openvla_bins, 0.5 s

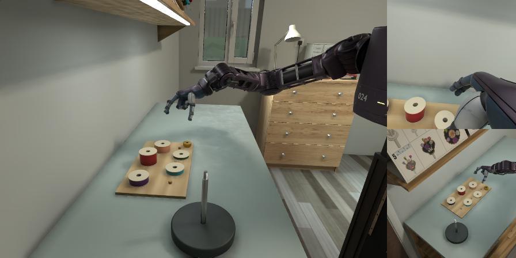R -51 -51 781, -34 93 -11, -90 -29 31, 76, tips 13 -5 104, 20 84 105, 5 84 105, -9 33 56, -18 32 50. Base. Camera 397, 2 -93 -37

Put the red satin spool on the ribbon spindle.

68 177 94 120 128 106 241 128 128 128 128 128 128 128 128 128 128 128 128 128 128 128 128 128 128
